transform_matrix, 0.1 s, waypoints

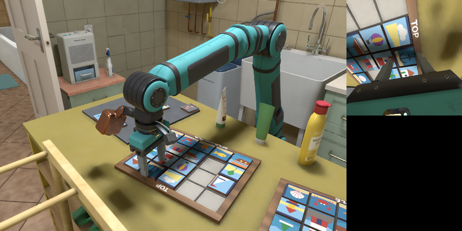R 814 23 37, -8 -2 -100, 98 19 -8, 63. Camera 1180 494 507, -60 -64 -47, -73 68 1
matrix: -0.189 0.979 -0.078 0.814 0.982 0.188 -0.017 0.023 -0.002 -0.079 -0.997 0.037; gripper: 0.063

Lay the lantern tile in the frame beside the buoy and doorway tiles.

matrix: -0.203 0.976 -0.080 0.800 0.979 0.202 -0.016 0.008 0.000 -0.082 -0.997 0.056; gripper: 0.066
